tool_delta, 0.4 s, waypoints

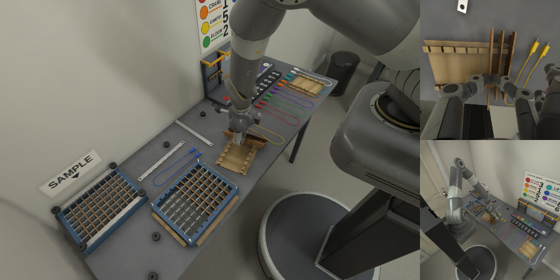R 81 688 584, 7 99 14, 46 -15 87, 0, tips 0 -12 175, 30 108 169, 0 9 177, -30 108 169. Base. Camera 1556, -6 77 64, 100 7 0

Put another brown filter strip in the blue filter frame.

R500503481500500501500t500512495i500487507m500480490r500490505 B500500500
